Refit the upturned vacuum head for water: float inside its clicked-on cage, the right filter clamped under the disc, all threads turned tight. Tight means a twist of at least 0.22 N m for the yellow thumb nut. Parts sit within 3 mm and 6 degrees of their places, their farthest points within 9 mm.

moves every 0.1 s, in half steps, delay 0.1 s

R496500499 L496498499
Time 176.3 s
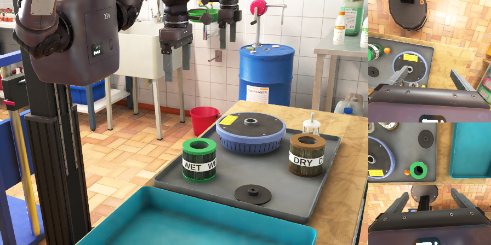C522 R497579526500600500463500407110e427500497 L540582635500600500538500593110e482503683

B499501498
B498503491
R497498501 L497498501 B497507482
B495511472
B493514464
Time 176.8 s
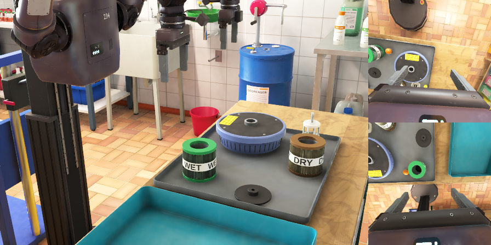C522 R494579525500600500459500409110e424500498 L541582632500600500541500591110e484503683

B491517456
B490520449
B489522442
B488524437
B487527432
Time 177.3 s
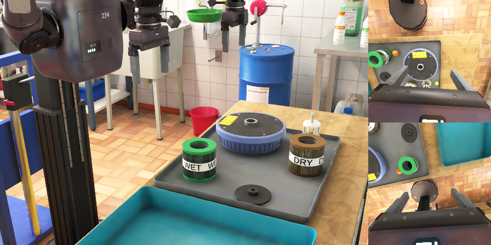C522 R477579521500600500442500418110e405500507 L545582617500600500558500581110e497503678

B487529427
B487530424
B486530422
B486531421
B486531421
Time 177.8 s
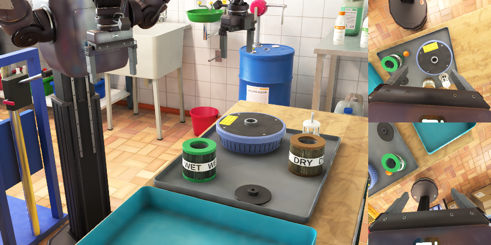C522 R452579521500600500421500439110e379500528 L544582594500600500579500561110e516503666

B486531421
B486530423
B486529426
B487527430
B488525436
